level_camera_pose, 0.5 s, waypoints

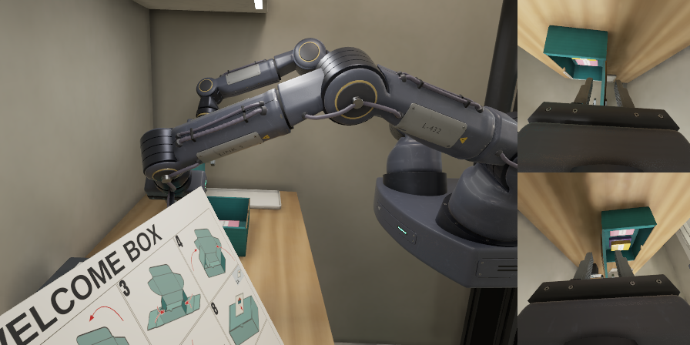R -146 255 1061, -1 82 -57, 100 0 -1, 40. L -149 283 788, 1 64 77, -100 0 1, 40. Base. Camera 1222, 1 26 97, 100 -4 0
R463564515499582443600500499040 L463571447501564577400500501040 B500500500

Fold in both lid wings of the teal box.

R463564515499582442600500498021 L463571447501564577400501501000
